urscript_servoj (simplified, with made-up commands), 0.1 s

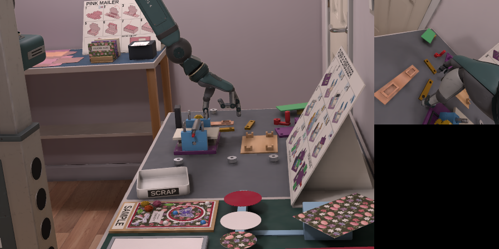R joints 77 62 92 -11 3, 216 -603 53, 3 0 -100, 18 -98 1, 56, tips 15 -2 124, 16 95 125, 6 43 74. Torso joints 755. Base. Camera -1561 -911 591, 93 22 -30, 21 -98 -8
servoj([1.3453, 1.0875, 1.6006, -0.1994, 0.0522])
rq_move(106)
set_thumb([0.015, -0.002, 0.124])
set_index([0.016, 0.095, 0.125])
set_middle([0.006, 0.043, 0.074])
set_torso([0.755])
set_base([0.000, 0.000, 0.0000])

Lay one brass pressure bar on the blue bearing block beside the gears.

servoj([1.3516, 1.0931, 1.6001, -0.2042, 0.0471])
rq_move(107)
set_index([0.016, 0.096, 0.125])
